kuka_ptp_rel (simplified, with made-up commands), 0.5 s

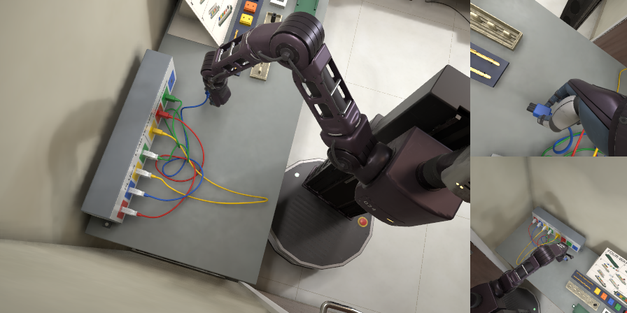R joints 8 136 -85 105 -23 35 17, 82 -584 899, 4 -58 -81, -10 81 -58, 8, tips 13 25 105, 13 53 105, 5 38 53, -9 35 47, -18 35 43. Torso joints 590. Base. Camera 474 -284 1915, -26 -11 -96, -59 80 6

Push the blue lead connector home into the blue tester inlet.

PTP_REL {A1 22.61, A2 3.09, A3 -12.84, A4 5.82, A5 -9.01, A6 -17.20, A7 -19.55}
GRIP(0.0)
